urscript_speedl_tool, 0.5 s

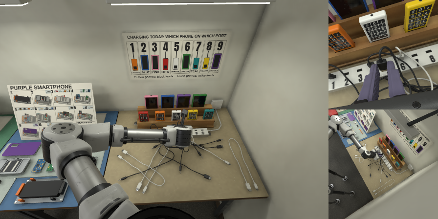R 67 614 503, 1 68 74, 100 0 -2, 15. Base. Head -3 44. Camera 723, 0 69 72, 100 0 0

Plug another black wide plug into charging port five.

speedl(in_tool([-0.027, 0.003, 0.085, 0.07, 0.21, -0.07]), a=5)
rq_move(255)
set_base([0.000, 0.000, 0.000])
set_head([0.00, 0.00])
